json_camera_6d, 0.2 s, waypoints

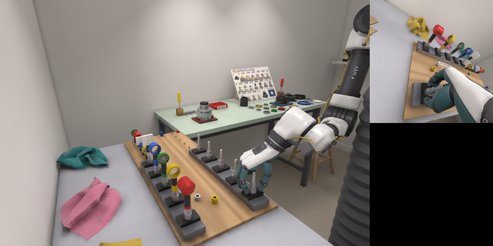R 202 191 630, 4 94 34, -100 3 2, 27, tips 15 26 124, 24 68 126, 6 67 125, -10 41 62, -22 40 55. Base. Camera 459, -4 -94 -34
{"arm": {"position": [0.202, 0.191, 0.630], "rotation": [-0.005, 0.340, -0.940, -0.999, 0.033, 0.017], "gripper": 0.027, "thumb": [0.015, 0.026, 0.124], "index": [0.024, 0.068, 0.126], "middle": [0.006, 0.067, 0.125], "ring": [-0.010, 0.041, 0.062], "little": [-0.022, 0.040, 0.055]}, "base": [0.000, 0.000, 0.000]}

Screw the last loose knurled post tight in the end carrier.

{"arm": {"position": [0.201, 0.190, 0.630], "rotation": [0.476, 0.280, -0.834, -0.879, 0.189, -0.438], "gripper": 0.026, "thumb": [0.015, 0.026, 0.124], "index": [0.024, 0.068, 0.126], "middle": [0.007, 0.067, 0.125], "ring": [-0.010, 0.041, 0.064], "little": [-0.022, 0.039, 0.056]}, "base": [0.000, 0.000, 0.000]}
